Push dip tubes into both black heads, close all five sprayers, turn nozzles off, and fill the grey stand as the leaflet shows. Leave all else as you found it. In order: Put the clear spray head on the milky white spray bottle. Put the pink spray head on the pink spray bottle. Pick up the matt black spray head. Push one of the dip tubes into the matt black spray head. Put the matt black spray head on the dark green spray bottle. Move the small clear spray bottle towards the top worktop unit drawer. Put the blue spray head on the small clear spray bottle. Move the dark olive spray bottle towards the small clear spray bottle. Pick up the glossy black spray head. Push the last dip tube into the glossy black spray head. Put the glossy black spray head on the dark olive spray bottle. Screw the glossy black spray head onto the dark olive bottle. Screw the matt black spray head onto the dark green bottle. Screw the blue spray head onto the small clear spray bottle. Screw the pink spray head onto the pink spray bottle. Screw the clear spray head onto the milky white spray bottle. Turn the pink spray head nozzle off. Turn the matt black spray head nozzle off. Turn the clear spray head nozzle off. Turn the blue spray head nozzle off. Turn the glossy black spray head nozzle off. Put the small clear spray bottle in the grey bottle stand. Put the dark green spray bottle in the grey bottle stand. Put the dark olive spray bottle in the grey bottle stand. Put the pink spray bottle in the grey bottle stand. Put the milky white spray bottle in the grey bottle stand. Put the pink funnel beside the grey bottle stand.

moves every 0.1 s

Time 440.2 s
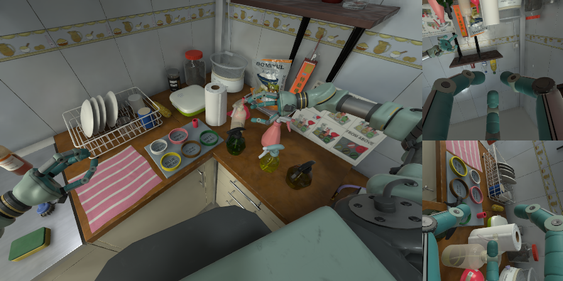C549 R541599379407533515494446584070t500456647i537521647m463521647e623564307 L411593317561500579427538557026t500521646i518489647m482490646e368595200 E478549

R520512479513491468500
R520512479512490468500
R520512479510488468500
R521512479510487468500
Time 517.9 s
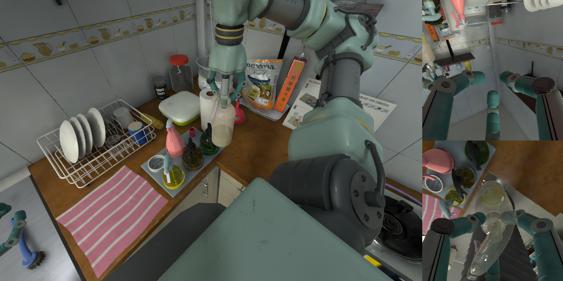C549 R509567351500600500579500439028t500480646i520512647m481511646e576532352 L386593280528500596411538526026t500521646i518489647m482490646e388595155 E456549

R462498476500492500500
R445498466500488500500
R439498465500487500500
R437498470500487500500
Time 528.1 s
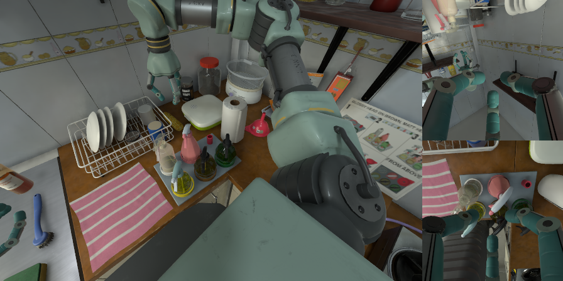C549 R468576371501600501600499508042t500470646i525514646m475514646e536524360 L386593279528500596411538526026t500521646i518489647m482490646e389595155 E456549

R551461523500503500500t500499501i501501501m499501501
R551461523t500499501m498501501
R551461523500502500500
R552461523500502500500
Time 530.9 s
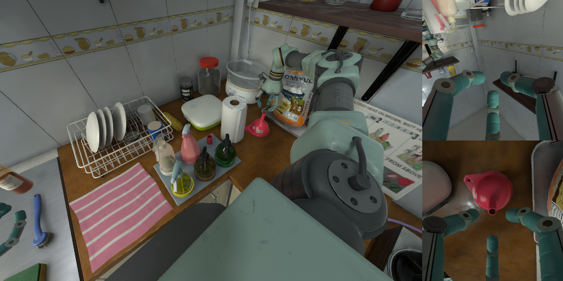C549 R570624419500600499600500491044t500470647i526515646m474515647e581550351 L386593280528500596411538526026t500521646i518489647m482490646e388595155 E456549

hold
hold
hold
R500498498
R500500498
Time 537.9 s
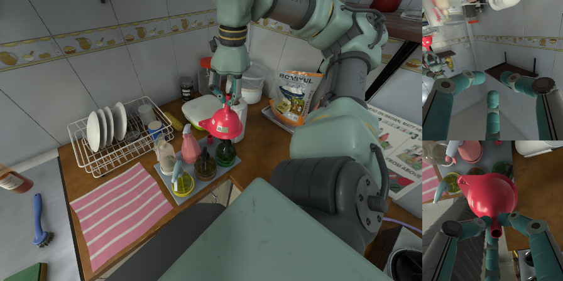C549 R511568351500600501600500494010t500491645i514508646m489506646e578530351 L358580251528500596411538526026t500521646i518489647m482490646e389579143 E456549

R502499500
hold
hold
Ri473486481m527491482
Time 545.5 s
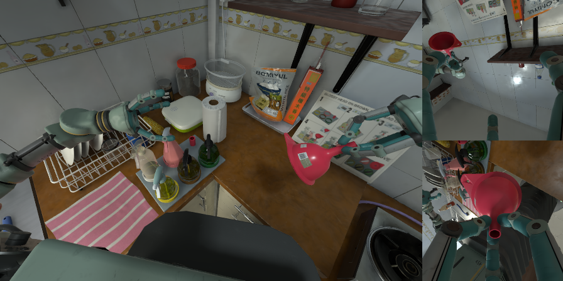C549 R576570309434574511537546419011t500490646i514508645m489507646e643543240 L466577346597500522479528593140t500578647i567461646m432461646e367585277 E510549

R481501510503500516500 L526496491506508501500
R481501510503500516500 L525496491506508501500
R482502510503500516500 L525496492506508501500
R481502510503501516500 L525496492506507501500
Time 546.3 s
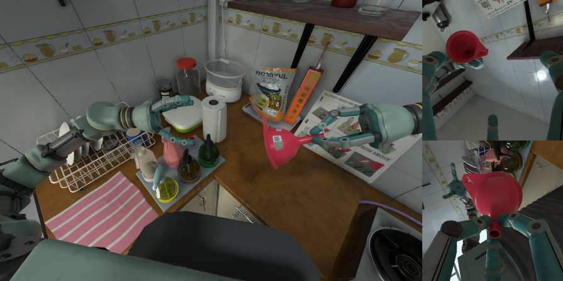C549 R562571317412545515518561423011t500490646i514508645m489507646e643550244 L484575341600500505495515599140t500578647i567461646m432461646e376590289 E510549

R481502511503500516500 L525496492506508500500
R481502510503500516500 L526496492506507500500
R481502510503501516500 L526496491506507500500
R480502510503501516500 L526496491506507500500
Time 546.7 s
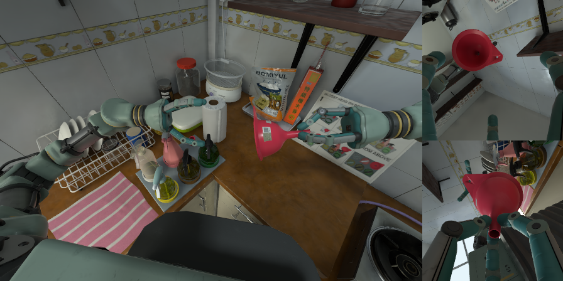C549 R556571321405527516506566425011t500490646i514508645m489507646e642554248 L493574338600500496504508600140t500578647i567461646m432461646e383593296 E510549

R480502510503501516500 L525496491506507500500
R480502510503500516500 L525496492506507500500
R480501510503500516500 L525496492506508499500
R481501510503500515500 L524496492506507499500
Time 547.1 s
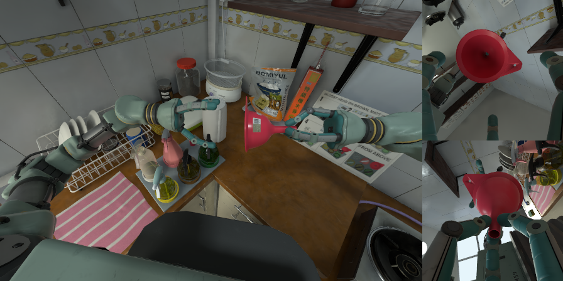C549 R549572325402509517493568427011t500490646i514508645m489507646e640562253 L502573335599500487513501599140t500578647i567461646m432461646e390595303 E510549

R487501507 L517497494504505499500
R492500503501500506500
hold
hold
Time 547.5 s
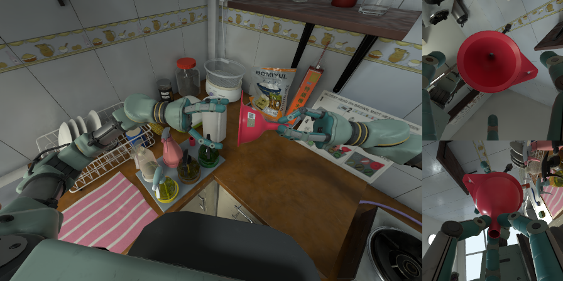C549 R546572327401499517487568428011t500490646i514508645m489507646e638566255 L506572334599500483517497598140t500578647i567461646m432461646e393596305 E510549

R499498498
hold
hold
hold
L500499500
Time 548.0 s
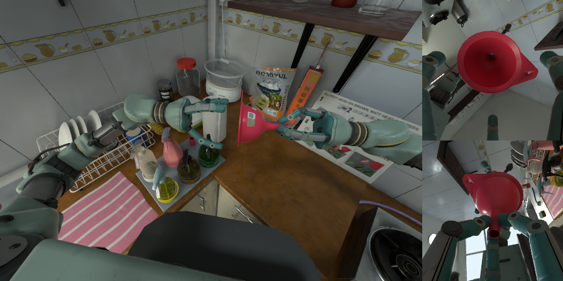C549 R546572327401499517487568428011t500490646i514508645m489507646e639567255 L506572334599500483517497598140t500578647i567461646m432461646e394596305 E510549

hold
hold
hold
L512503496497500498500
L524506493494500496500
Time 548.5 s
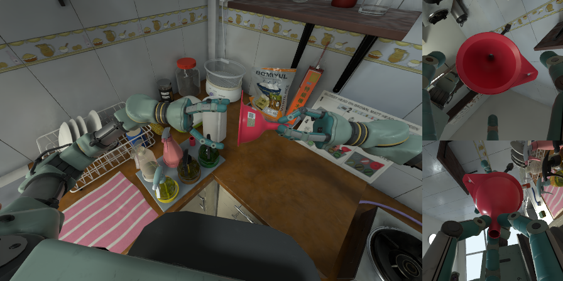C549 R546572327401499517487568428011t500490646i514508645m489507646e639567256 L508573334599498483517499599140t500578647i567461646m432461646e394596306 E510549

L532507491494500496500
Rt501509495i476491486m522494487 L532503491496500497500
L527500493
L520498494
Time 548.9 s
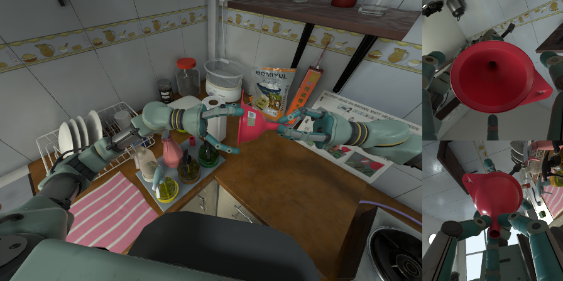C549 R546572327401499517487568428010t500490646i514509645m489507646e638567255 L518575332598494483517503598140t500578647i567461646m432461646e402601308 E510549

L511498496
hold
hold
hold
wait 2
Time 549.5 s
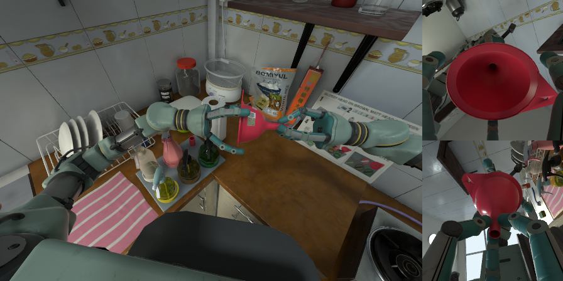C549 R546572327401499517487568428010t500490646i514509645m489507646e638567255 L520574331598494483517503598140t500578647i567461646m432461646e404601309 E510549

Lt500495500i495503500m505503500
hold
Lt500496500i495503500m505503500
Lt500497500i495503500m505503500
Li495503500m505503500
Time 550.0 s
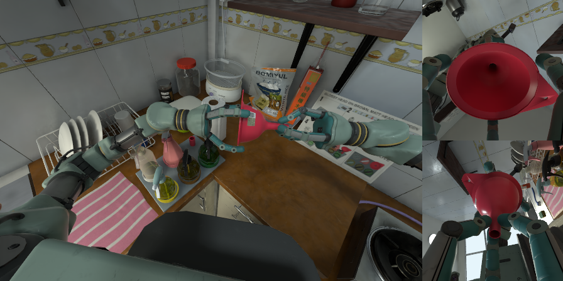C549 R546572327401499517487568428010t500490646i514509645m489507646e638567255 L520574331598494483517503598124t500572647i560465646m440466646e404601309 E510549

Lt500498500i495503500m505503500
Lt500497499i495503500m505503500
Lt500496499i495503500m505503500
Lt500496500i495503500m505503500
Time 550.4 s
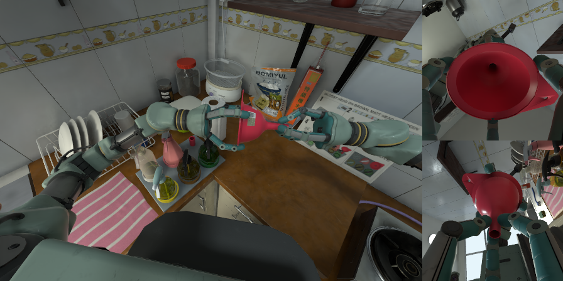C549 R546572327401499517487568428010t500490646i514509645m489507646e638567255 L520574331598494483517503598114t500569646i555469646m445469646e404601309 E510549

Lt500496500i495503500m505503500
Lt500495500i495503500m505503500
Lt500498501i497501501m503501501
Lt500495501i493504501m508504501
Lt500493502i490506501m510506501
Lt500492501
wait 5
Rt501509495i477490486
hold
hold
Rt500505498i488495494m512497494
Rt500500501i499500500m501500500
Rt500498500i501501500m499501500
Rt500497500i502501500m498501500
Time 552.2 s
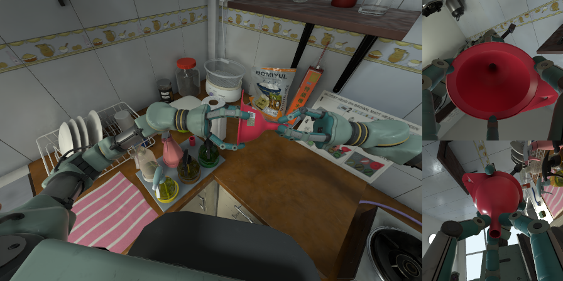C549 R546572327401499517487568428015t500488647i516510646m487508647e638566255 L520574331598494483517503598106t500566647i551471647m449471647e404601309 E510549

Rt500496499i502501499m497502499
Rt500490500i507504500m493504499
Rt500485500i512507500m488507499
Ri509505501m491505500 Li492506500m508506500
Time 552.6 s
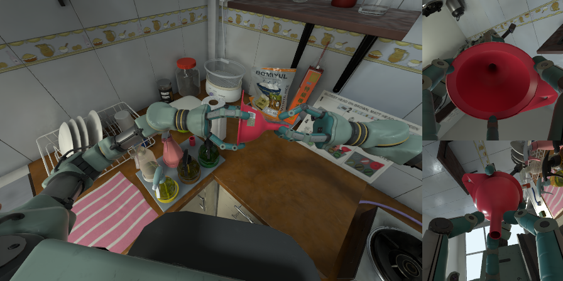C549 R546572327401499517487568428036t500476646i524514646m478513646e638567255 L520574331598494483517503598106t500566647i551471647m449471647e404601309 E510549

Ri503501501
hold
Ri499499500
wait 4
R498499498
Lt500493501m507507501
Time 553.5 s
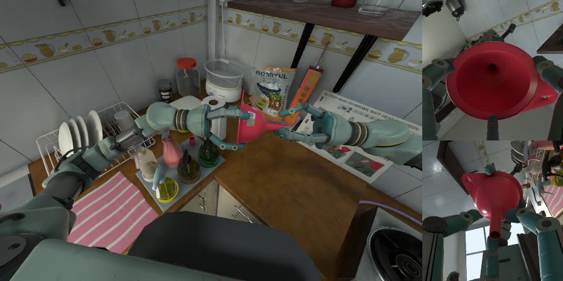C549 R546572327401499517487568428041t500472646i525514646m476514646e638567255 L520574331598494483517503598106t500566647i551471646m449471646e404601309 E510549

hold
hold
R513498496
R527498493
R538497489
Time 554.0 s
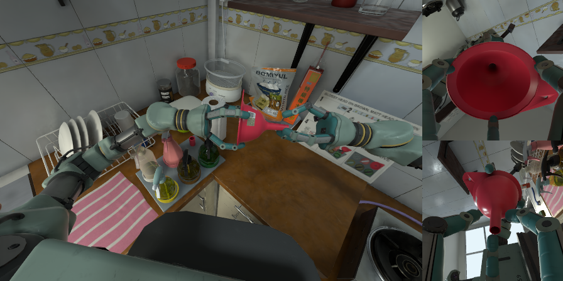C549 R549572326401499517487568428041t500472646i525514646m476514646e639566253 L520574331598494483517503598106t500567647i550472646m449472647e404601309 E510549

R540495484e508488477 L497498500499500502500
R537488475e509486470 L487493513497500511500
R532483469e509485465 L475487529494500522500
R520485474e506489474 L466482542492498530500i494506500
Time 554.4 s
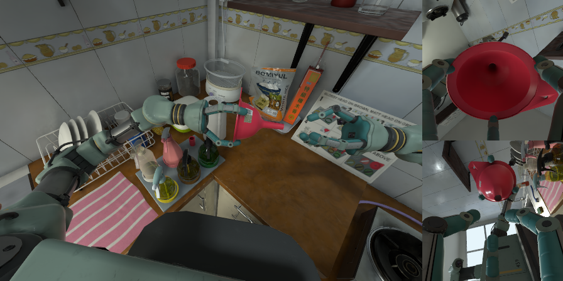C549 R562569319402499517487568428041t500472646i525514646m475514646e642562242 L517573335598504483517508598106t500567647i550472646m449472647e400593313 E510549

L461482547491497534500
L460486548492495535500
L461491549492494535500
R500499499 L463501547493492535500
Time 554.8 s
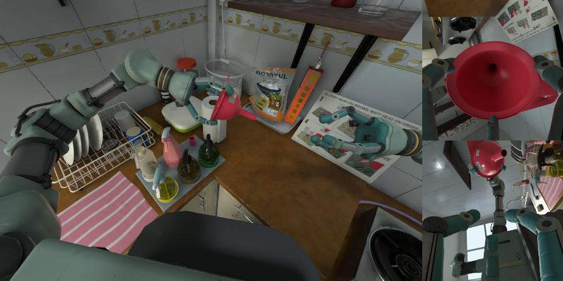C549 R565567316402499517487568428041t500472646i525514646m475514646e644560238 L505570352590540485507522597106t500567647i551472646m449472647e398568321 E510549

L464510544493491534500
L467523539494490534500
L471532535495489534500
L474540532496488534500
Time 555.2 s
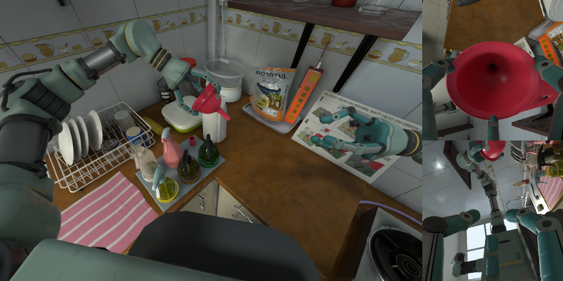C549 R565567316401499517487568428041t500472646i525514646m475514646e643560238 L493578366569571489486529595106t500567647i551472646m449472647e402552325 E510549

L476544530497488534500
L478547529499487534500
L478547528500486534500
L479548528501485534500
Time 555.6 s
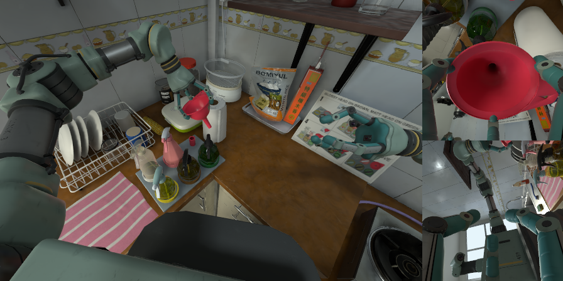C549 R565567316401499517487568428041t500472646i525514646m475514646e643560238 L484594377538592494462521590106t500567647i551472646m449472647e412546329 E510549

L479547527502485533500
L481547525503487529500
L483546521504489525500
L488543513503493516500
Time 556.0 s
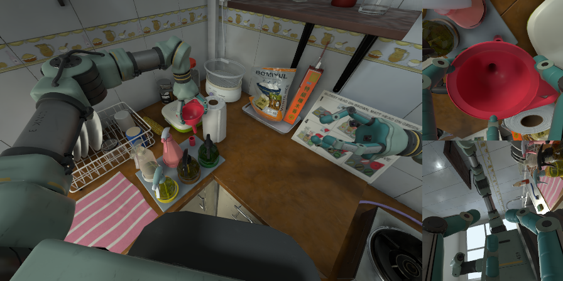C549 R565567316401499517487568428041t500472646i525514646m475514646e643560238 L478608385508600499445505583106t500567647i551472646m449472647e426545334 E510549

L494536505i493505501m506506500
L497523500501499503500
hold
hold
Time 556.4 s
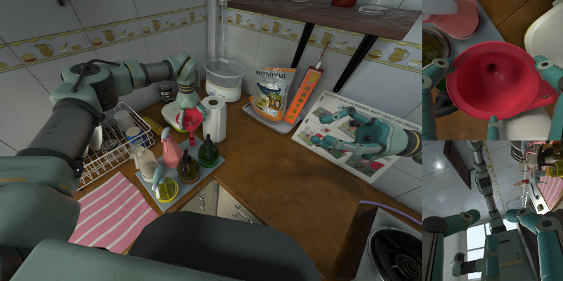C549 R565567316401499517487568428041t500472646i525514646m475514646e643560238 L475620388497600501441497581106t500567647i551472647m449473646e430550335 E510549

L499500498
hold
hold
L498503500501499500500
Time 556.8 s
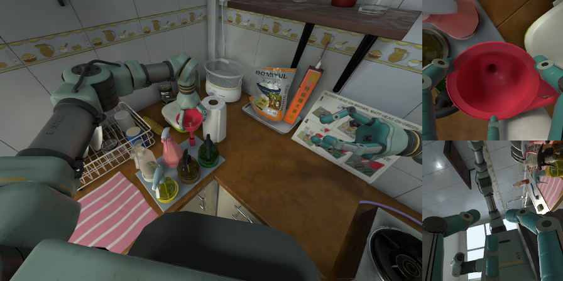C549 R565567316401499517487568428041t500472646i525514646m475514646e643560238 L475620388497600501441497581106t500567647i551472647m449473646e430550335 E510549

L497507500501498500500
L496509500
L497508500501499500500
L498507500
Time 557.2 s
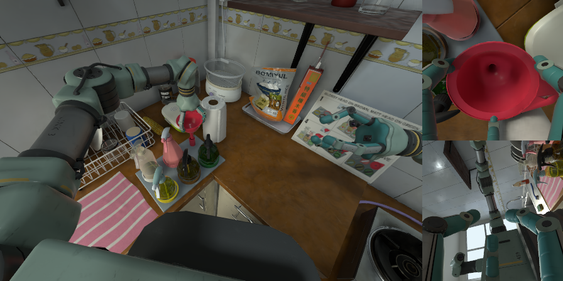C549 R565567316401499517487568428041t500472646i525514646m475514646e643560238 L475623388497600502440496580106t500567647i551472647m449473646e430552335 E510549

L499507499
L499505499
Li494506500m506504500
hold
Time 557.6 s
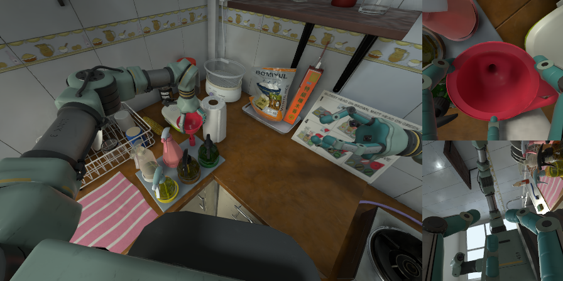C549 R565567316401499517487568428041t500472646i525514646m475514646e643560238 L475625388496600503440496580105t500567647i551472647m449473646e430553335 E510549

hold
L499507498
L499515498
L499522498
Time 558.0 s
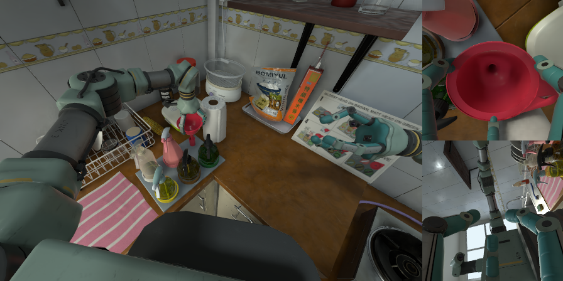C549 R565567316401499517487568428041t500472646i525514646m475514646e643560238 L475628388496600503440496580105t500567647i551473646m450473646e430555335 E510549

L499522499
L499519499
L499514499
hold
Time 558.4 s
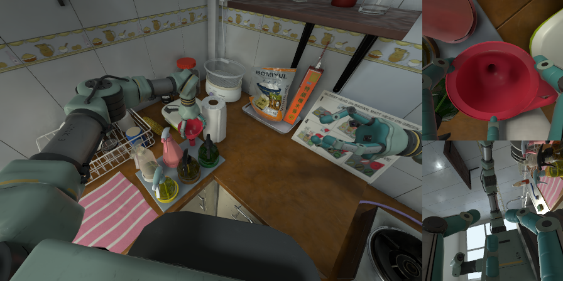C549 R565567316401499517487568428041t500472646i525514646m475514646e643560238 L475634388496600503440496580105t500567647i551473646m450473646e431559335 E510549

hold
hold
L499499498
hold
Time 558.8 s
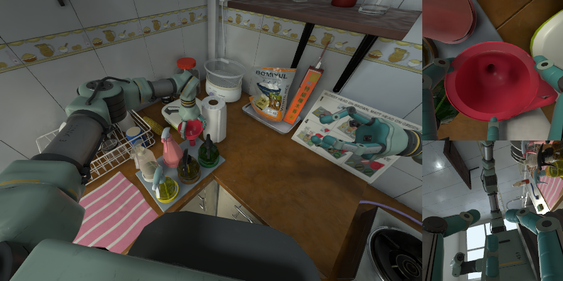C549 R565567316401499517487568428041t500472646i525514646m475514646e643560238 L475636388496600503440496580106t500568646i552473646m449473646e431560335 E510549

hold
Lt500496500i497502500m502502500
Lt500499500i500500501m500500501
Lt500502500i501499500m499499500
Lt500503500i502499500m498499500
Lt500503500i503498500m497498500
Lt500506500i509494500m491494500
Lt500507500i511492500m488492500
Lt500503500i508493500m491494500
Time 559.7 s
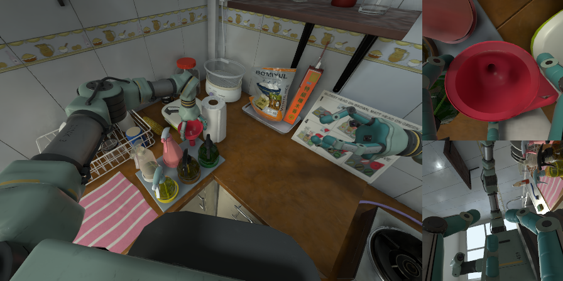C549 R565567316401499517487568428041t500472646i525514646m475514646e643560238 L475636388496600503440496580120t500574646i558469647m443469647e431560335 E510549

Lt500498500
Lm499498500
hold
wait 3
L499489498
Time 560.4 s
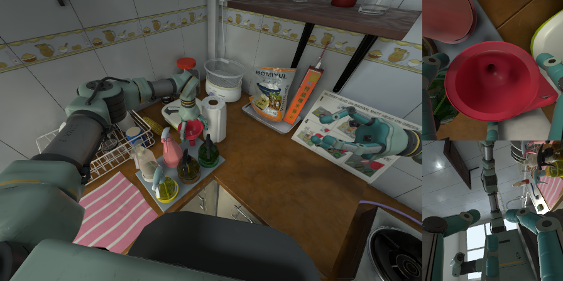C549 R565567316401499517487568428041t500472646i525514646m475514646e643560238 L475636388496600503440496580130t500573646i563464647m436463647e431560335 E510549

L498478498
L497469498
L495466498
L489459496
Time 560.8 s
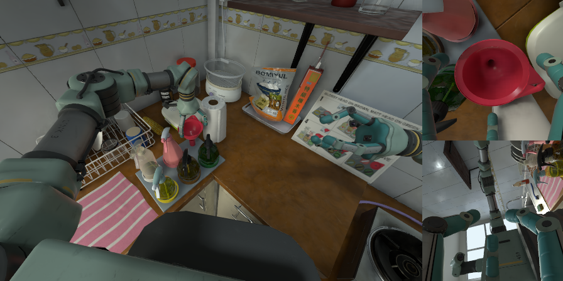C549 R565567316401499517487568428041t500472646i525514646m475514646e643560238 L474626388497600503440496580130t500573646i563464647m436463647e429555335 E510549

L482452493
L476446491
L471444489
L469444488
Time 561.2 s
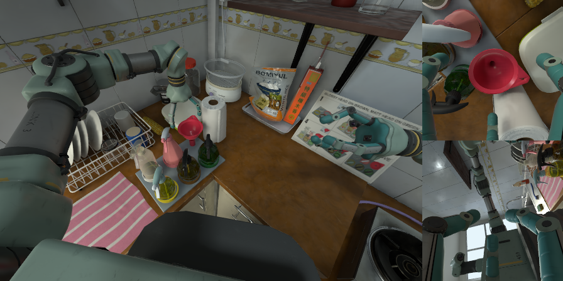C549 R565567316401499517487568428041t500472646i525514646m475514646e643560238 L466609386497600503440495580130t500573646i563464647m436463647e421544332 E510549

L468445488
L464449487
L459455485
L452468483
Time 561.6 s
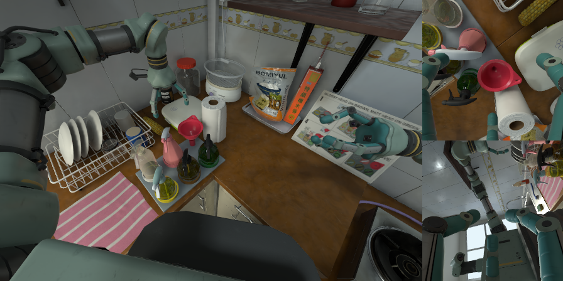C549 R565567316401499517487568428041t500472646i525514646m475514646e643560238 L454592382497600503440495580130t500573646i563464647m436463647e411533327 E510549

L446483481
L442499480
L444509480
L460510485
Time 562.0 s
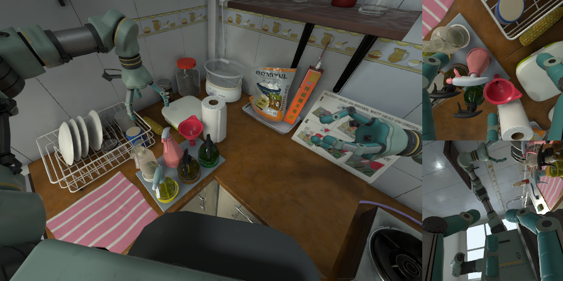C549 R565567316401499517487568428041t500472646i525514646m475514646e644560238 L436592376497600503440496580130t500573646i563464647m436463647e396532319 E510549

hold
hold
L500500499
hold
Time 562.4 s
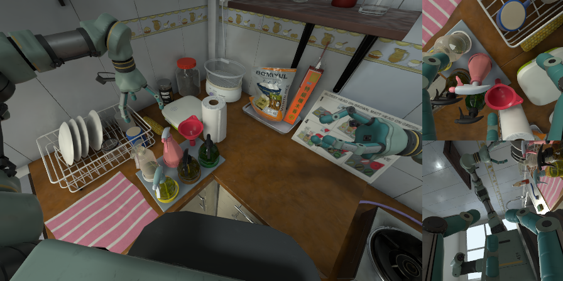C549 R565567316401499517487568428041t500472646i525514646m475514646e643560238 L433593374497600503440496580130t500573646i563464647m436463647e392533316 E510549

hold
hold
hold
hold
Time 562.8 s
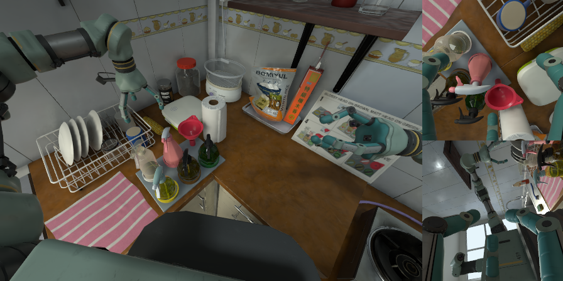C549 R565567316401499517487568428041t500472646i525514646m475514646e644560238 L433593374497600503440496580130t500573646i563464647m436463647e392533316 E510549

hold
hold
hold
hold
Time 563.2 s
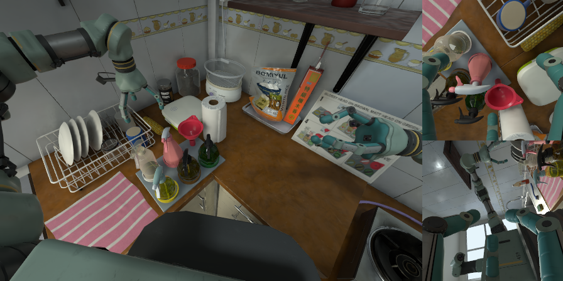C549 R565567316401499517487568428041t500472646i525514646m475514646e643560238 L433593374497600503440496580130t500573646i563464647m436463647e392533316 E510549

hold
hold
hold
hold
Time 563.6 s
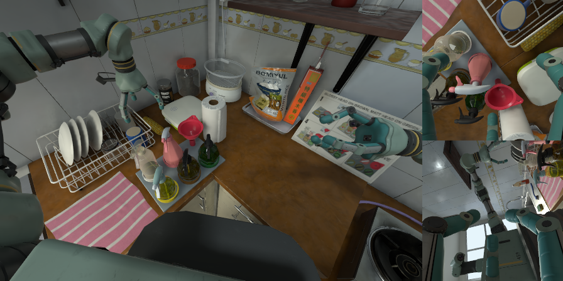C549 R565567316401499517487568428041t500472646i525514646m475514646e643560238 L433593374497600503440496580130t500573646i563464647m436463647e392533316 E510549

done
